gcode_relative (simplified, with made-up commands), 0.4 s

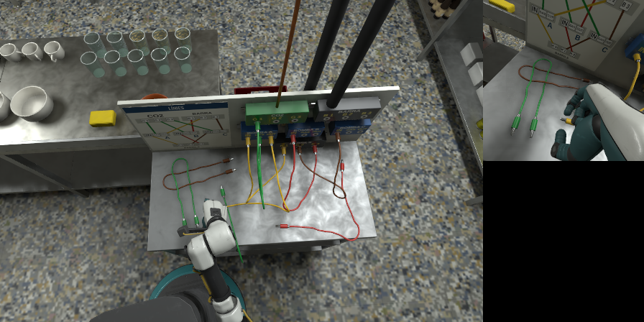R 359 -224 985, -1 30 -96, 97 -23 -8, 13, tips 17 27 107, 17 67 107, 6 44 74, -10 40 66, -21 39 59. Base. Camera 150 -308 2003, 35 -8 -93, -24 -97 -1

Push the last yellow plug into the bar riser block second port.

G91 G1 X-0.5 Y-0.6 Z0.2 A0.0 B0.0 C0.0 S13.7
M100 (base) -12.4 -61.2 0.1
